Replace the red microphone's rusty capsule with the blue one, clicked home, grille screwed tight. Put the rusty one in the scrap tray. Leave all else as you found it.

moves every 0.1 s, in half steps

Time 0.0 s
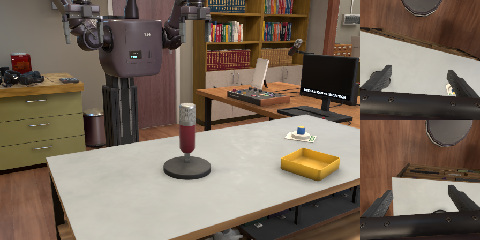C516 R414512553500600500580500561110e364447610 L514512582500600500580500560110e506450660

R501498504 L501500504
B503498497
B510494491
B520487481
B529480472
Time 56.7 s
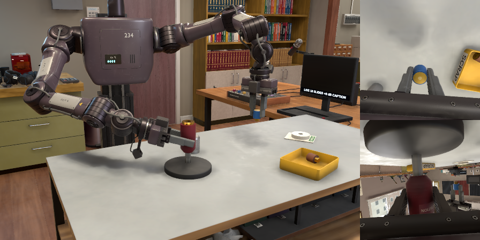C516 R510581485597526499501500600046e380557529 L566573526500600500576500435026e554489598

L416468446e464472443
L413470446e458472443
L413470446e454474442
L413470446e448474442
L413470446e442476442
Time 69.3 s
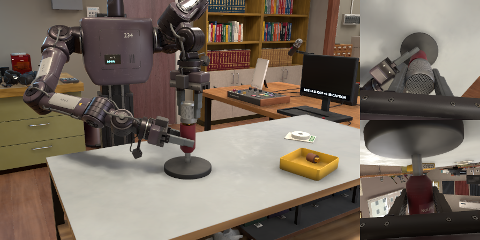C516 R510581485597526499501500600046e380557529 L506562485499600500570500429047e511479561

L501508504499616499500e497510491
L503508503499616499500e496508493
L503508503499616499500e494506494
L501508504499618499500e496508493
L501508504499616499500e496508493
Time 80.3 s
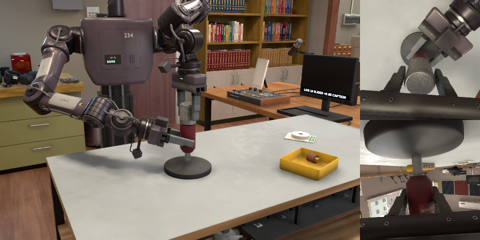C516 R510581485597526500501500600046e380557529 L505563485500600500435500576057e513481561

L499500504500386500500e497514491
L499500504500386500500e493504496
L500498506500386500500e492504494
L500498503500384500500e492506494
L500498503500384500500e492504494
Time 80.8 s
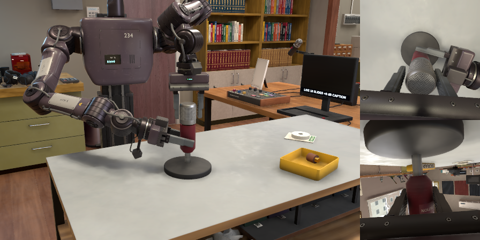C516 R510581485597526500501500600046e380557529 L505563485500600500403500477057e513483560

L500500503500386500500e492502494
L500500503500386500500e493508493
L499498504500386500500e493508493
L499500504500386500500e492504494
L500500503500384500500e492504494
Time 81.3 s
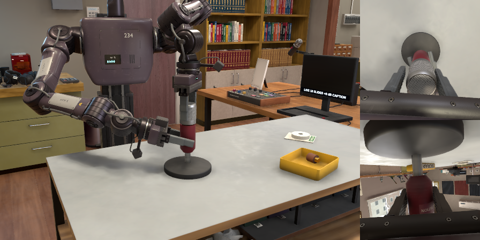C516 R510581485597526500501500600046e380557529 L505563485500600500475500403057e513482560

L500500503500384500500e492504494
L500498503500386500500e492504494
L499498504500386500500e493506493
L499500504500386500500e493508493
L500500503500384500500e493508493
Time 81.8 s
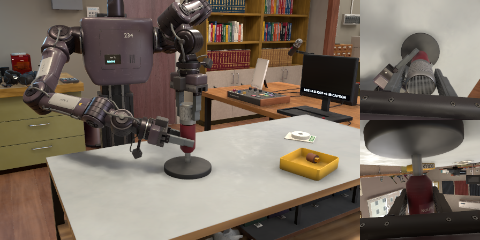C516 R510581485597526500501500600046e380557529 L505563485500600500574500433057e514483560

L500500503500384500500e492504494
L500498503500386500500e493504496
L499498504500386500500e493504496
L499500504500386500500e494508494
L500500503500386500500e494512494
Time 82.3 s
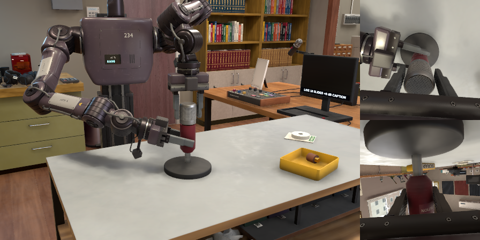C516 R510581485597526500500500600046e380557529 L505563485500600500594500534057e513483560

L500500503500386500500
L501500504500392500485
L501500504500432500500
hold
L499498504
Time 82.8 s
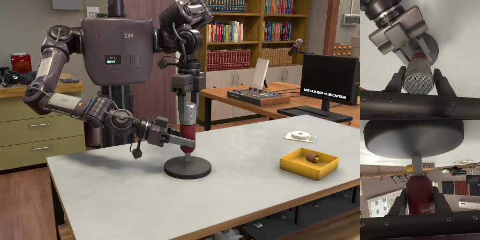C516 R510581485597526500501500600046e380557529 L506564485500600500556500583054e515486559

hold
hold
L501498507500500500500
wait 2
L501498507500548500500e490490499
L501498507500596500500
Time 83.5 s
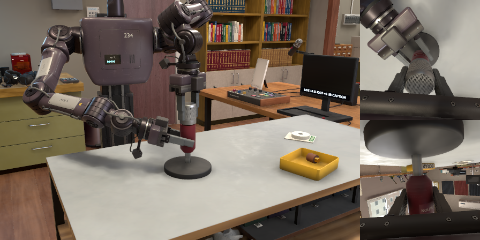C516 R510581485597526500500500600046e380557529 L505564485500600500567500574047e514485559

L501498507500614500500
L501498507500616500500e483480503
L501498507500618500500
L501498507500618500500
L501498507500618500500e492496497
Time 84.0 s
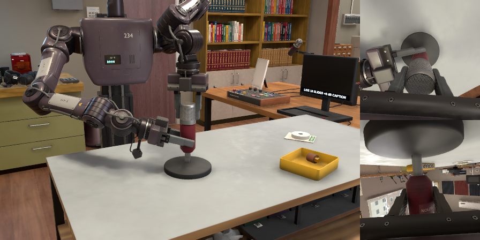C516 R510581485597526500500500600046e380557529 L505564485500600500594500465047e511479561

L503498509500616500500e497506494
L503498509500616500500e494506494
L503498509500616500500e494506494
L503498509500616500500e494506494
L501498507500616500500e493504496
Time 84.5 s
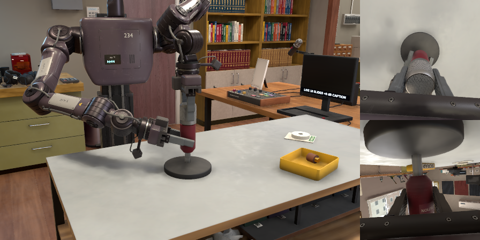C516 R510581485597526500500500600046e380557529 L505564485500600500513500401047e512479561

L501498507500616500500e493504496
L501498507500618500500e494506494
L501498507500618500500e494506494
L501498507500618500500e496506496
L501498507500616500500e496504496
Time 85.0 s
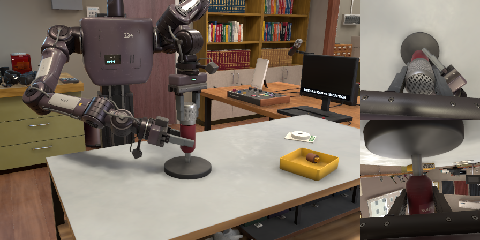C516 R510581485597526500500500600046e380557529 L505564485500600500418500443047e511479561

L501498507500616500500e496504496
L501498507500616500500e496506496
L501498507500616500500e496508496
L501498507500618500500e496506496
L501498507500616500500e496506496
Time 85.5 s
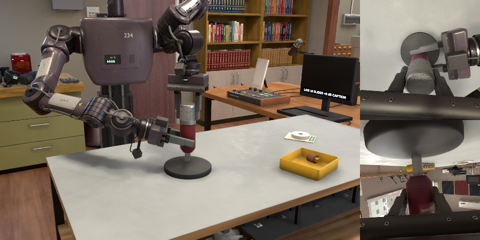C516 R510581485597526500500500600046e380557529 L505564485500600500411500546047e512479561

L501498507500616500500e496506496
L501498507500616500500e496506496
L501498507500618500500e496504496
L501498507500618500500
L501498507500616500500e487490501
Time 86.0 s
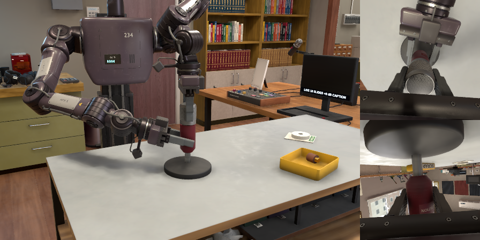C516 R510581485597526500500500600046e380557529 L505564485500600500499500600047e511478562

L501498507500608500510
L501498507500568500500
L501498507500526500500
hold
hold
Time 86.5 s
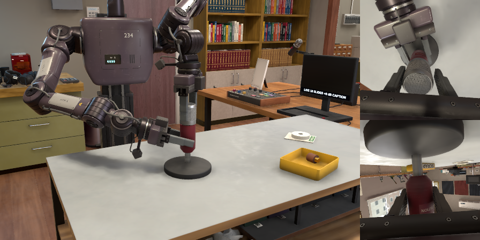C516 R510581485597526500500500600046e380557529 L506564486500600500539500592057e510475563

hold
hold
hold
L500500503500452500500
L500500503500404500500
L500500503500386500500
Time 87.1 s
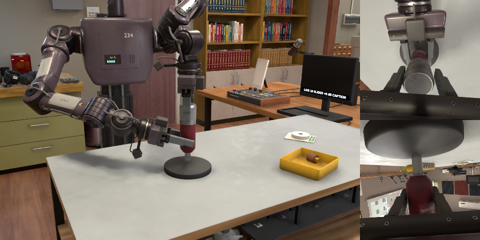C516 R510581485597526500500500600046e380557529 L505564485500600500505500600057e511477562

L500498503500386500500
L500498503500386500500
L499500504500386500500
L499500504500386500500e497516491
L500498503500386500500e493504496
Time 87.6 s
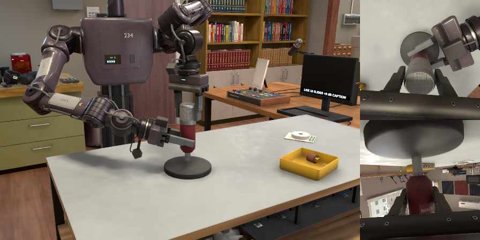C516 R510581485597526500500500600046e380557529 L505564485500600500414500551057e514483560

L500498503500386500500e492504494
L500500503500384500500e492504494
L500500503500384500500e493504496
L499498504500386500500e494508494
L499498504500386500500e493504496
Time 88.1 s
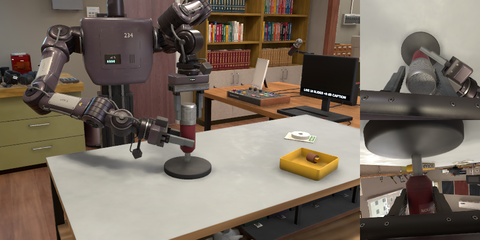C516 R510581485597526500500500600046e380557529 L505564485500600500415500447057e514483560

L500500503500386500500e492504494
L500500503500386500500e493506493
L500500503500384500500e492504494
L500500503500386500500e492504494
L499498504500386500500e493508493
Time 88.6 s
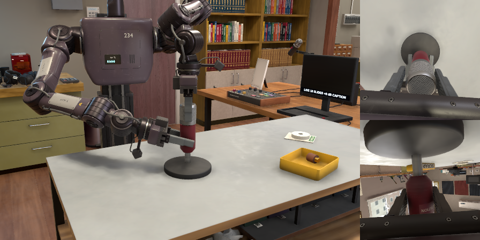C516 R510581485597526500500500600046e380557529 L505564485500600500507500400057e513482560

L499498504500384500500e493508493
L500500503500384500500e492504494
L500500503500386500500e492504494
L499500504500386500500e493506493
L499500504500386500500e494508494
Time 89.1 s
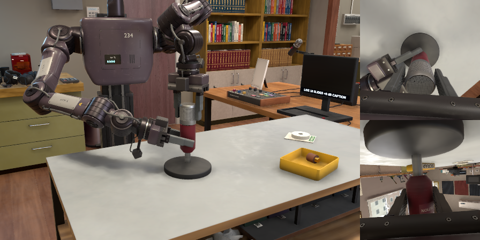C516 R510581485597526500500500600046e380557529 L505564485500600500592500460057e514483560

L500498503500384500500e493506496
L500500503500384500500e492506494
L500500503500386500500e494508494
L500500503500386500500
L501498504500394500485
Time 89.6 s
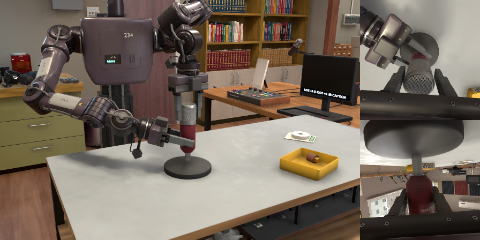C516 R510581485597526500500500600046e380556529 L505564485500600500578500563057e514484560

L500500506500434500500
L499500504500476500500
hold
L500498506
hold
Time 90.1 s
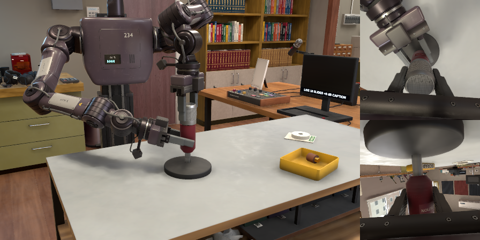C516 R510581485597525500500500600046e380556529 L505564485500600500556500583048e515486559

hold
hold
L501498507500550500500e489490500
L501498507500598500500
L501498507500614500500
L501498507500616500500e484480501
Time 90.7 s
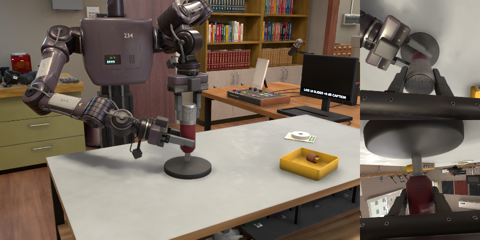C516 R510581485597525500500500600046e380557529 L505564485500600500592500539048e514483560

L501498507500616500500
L501498507500616500500
L501498507500616500500e490498496
L501498507500618500500
L501498507500618500500e493506493
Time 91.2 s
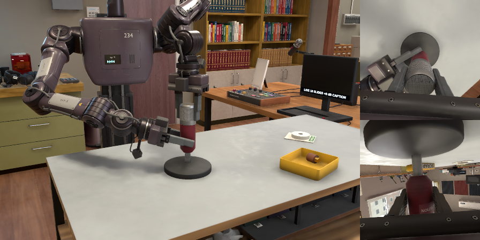C516 R510581485597525500500500600046e380557529 L505564485500600500578500437048e512478562

L501498507500616500500e494510491
L501498507500616500500e493508493
L501498507500616500500e493506493
L501498507500618500500e493506493
L501498507500618500500e494506494
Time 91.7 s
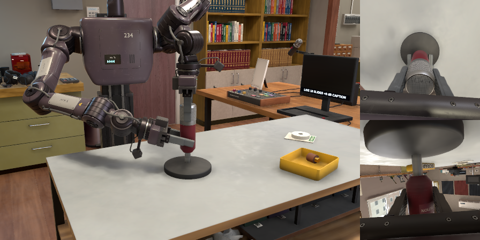C516 R510581485597526500500500600046e380557529 L505564485500600500481500402048e512479561

L501498507500616500500e493506496
L501498507500616500500e494506494
L501498507500618500500e496506496
L501498507500618500500e494504497
L501498507500616500500e494504497
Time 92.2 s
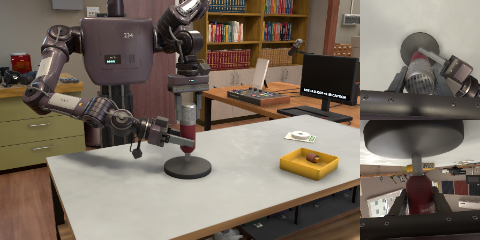C516 R510581485597526500500500600046e380557529 L505564485500600500404500472048e511479561

L501498507500616500500e497506497
L501498507500616500500e499508496
L501498507500616500500e497506497
L501498507500618500500e497506497
L501498507500618500500e497506497
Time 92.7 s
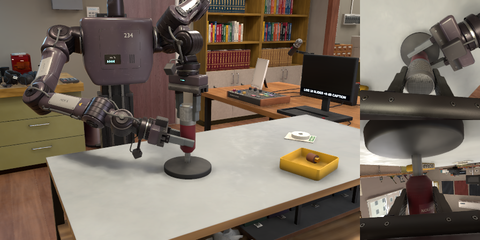C516 R510581485597526500500500600046e380557529 L505564485500600500430500572048e511479561

L501498507500616500500e497506497
L501498507500616500500
L501498507500616500500
L501498507500610500500
L501498507500570500500
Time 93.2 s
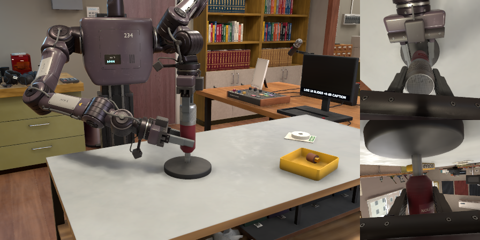C516 R510581485597526500500500600046e380557529 L505564485500600500529500596048e510475562

L501498507500526500500
hold
hold
L500498503500500500500
hold
hold
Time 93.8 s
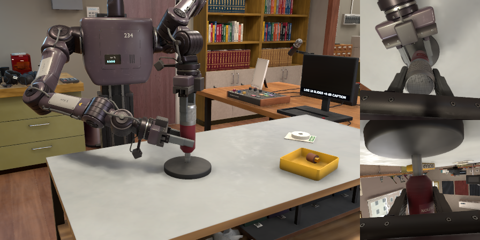C516 R510581485597526500501500600046e380557529 L505564485500600500538500592048e509475562

hold
L503498506500498500510
L501498507500488500509
L501498507500450500500
L501498507500412500500
L501498507500392500500
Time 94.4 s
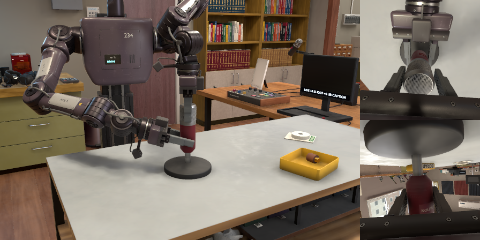C516 R510581485597526500500500600046e380557529 L505564485500600500493500600057e511477562

L500498503500390500500
L500500503500392500500
L500500503500392500500
L500500503500392500500e500520492
L499500504500392500500e497512494
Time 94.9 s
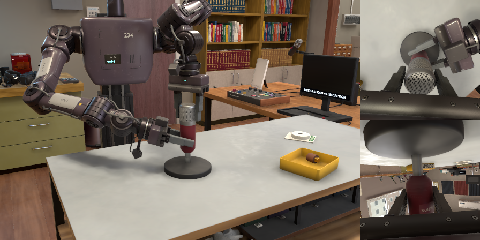C516 R510581485597526500500500600046e380556529 L505564486500600500411500546057e513483560

L499500504500392500500e496508496
L500500503500398500485e493506496
L500500503500436500500
hold
hold
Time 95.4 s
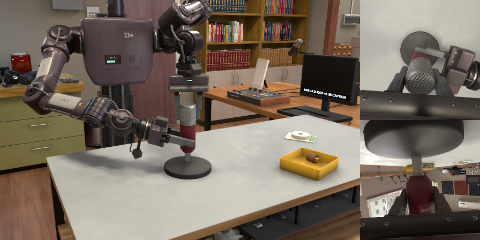C516 R510581485597526500500500600046e380557529 L505564486500600500401500488049e514483560

hold
hold
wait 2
L503498503499542499500
L503498503499586499500
L500498503499602499500
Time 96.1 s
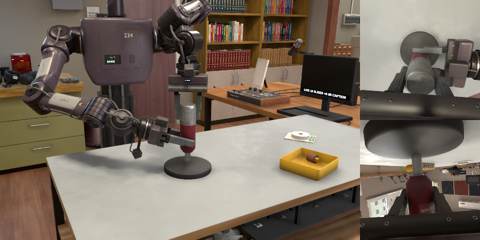C516 R510581485597526500500500600046e380557529 L505564486500600500402500518048e513481561

L500498503500600500500
R500498503500496500500 L499498504500480500500
hold
hold
hold
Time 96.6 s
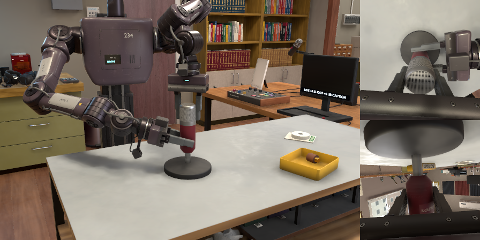C516 R510581484597526499501500600046e380557529 L505564486500600500404500527047e513481561

R501498504
L500500503500506500500
L499500501500532500500
L499500501500554500500
L499500501500552500500
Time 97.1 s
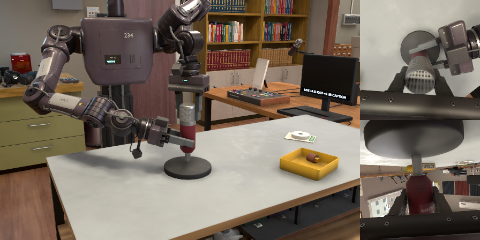C516 R510581484597526499501500600046e380557529 L506564486500600500414500550047e512480561

L497498503500538500500
L497498503500522500500
hold
hold
R501498504500498500520 L497498506500506500519
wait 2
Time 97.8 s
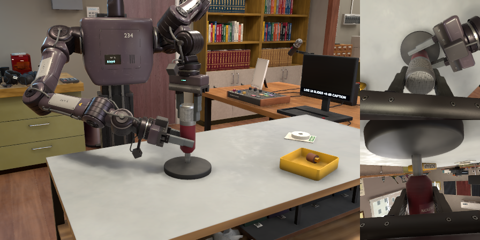C516 R510581484597526498503500600046e379557529 L506564485500600500420500559047e512479561

hold
hold
L501500504
hold
hold
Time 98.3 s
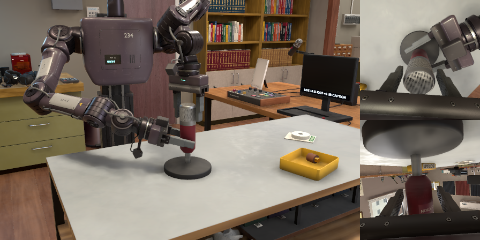C516 R510581485597526499502500600066e380557529 L505564486500600500421500561066e512479561

R494498503 L500492503
R477492503 L499468504
R458488503 L499440504
R439482504 L499416504
R428480504 L499408504
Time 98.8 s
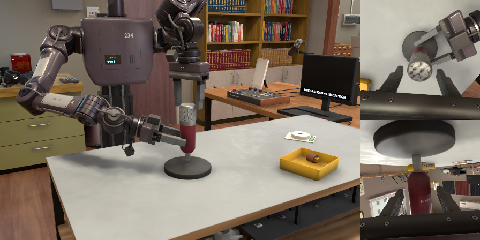C516 R502579485597526499502500600066e372557530 L506553485500600500421500561066e508473563

R428478504 L499422504
R435480502 L499448504
R450486501 L500474503
R467490501
R486494503
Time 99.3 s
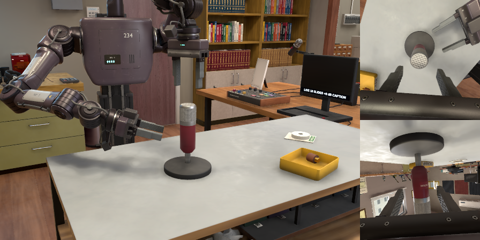C516 R486575485597526499502500600066e358556532 L505540485500600500421500561066e502469564

hold
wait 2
R500498503
hold
L501500507
hold
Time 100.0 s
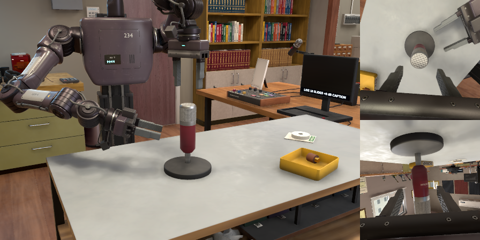C516 R486574485597526499501500600066e358556533 L505540486500600500421500561066e503469564

L503500506
hold
hold
hold
hold
